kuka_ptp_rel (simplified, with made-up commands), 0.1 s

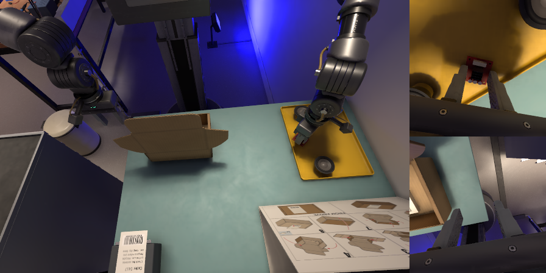R joints 107 22 -118 110 -65 7 -5, 490 -172 995, 0 0 -100, 1 -100 0, 50. L joints 91 49 -122 79 -60 6 -18, 535 471 874, 0 0 -100, 66 -76 0, 32. Torso joints 799. Base. Camera 871 170 1522, -49 -6 -87, 3 100 -9

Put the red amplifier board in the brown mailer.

R: PTP_REL {A1 -0.02, A2 -0.05, A3 -0.01, A4 -0.10, A5 0.00, A6 0.04, A7 -0.04}
L: PTP_REL {A1 -0.04, A2 -0.05, A3 -0.01, A4 -0.14, A5 0.02, A6 0.07, A7 -0.07}
